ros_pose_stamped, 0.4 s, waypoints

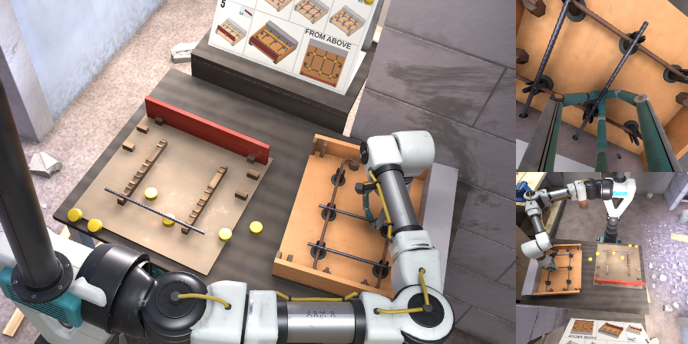R 550 -474 52, 0 4 -100, 100 8 0, 0, tips 0 -8 199, 5 2 199, -4 2 199. Base. Camera -236 -400 1243, 55 16 -82, 37 -93 6
pose: {position: {x: 0.5495, y: -0.4745, z: 0.0524}, orientation: {x: -0.679, y: -0.734, z: -0.013, w: 0.012}}
gripper: {position: 0.0000}
thumb: {thumb_x: 0.0000, thumb_y: -0.0084, thumb_z: 0.1988}
index: {index_x: 0.0052, index_y: 0.0021, index_z: 0.1991}
middle: {middle_x: -0.0040, middle_y: 0.0017, middle_z: 0.1991}
base: {forward: 0.0000, left: 0.0000, turn_left: 0.000}

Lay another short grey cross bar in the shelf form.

pose: {position: {x: 0.5493, y: -0.4744, z: 0.0548}, orientation: {x: -0.679, y: -0.734, z: -0.013, w: 0.012}}
gripper: {position: 0.0110}
thumb: {thumb_x: 0.0000, thumb_y: -0.0150, thumb_z: 0.1988}
index: {index_x: 0.0117, index_y: 0.0066, index_z: 0.1991}
middle: {middle_x: -0.0115, middle_y: 0.0067, middle_z: 0.1991}
base: {forward: 0.0001, left: 0.0001, turn_left: 0.000}
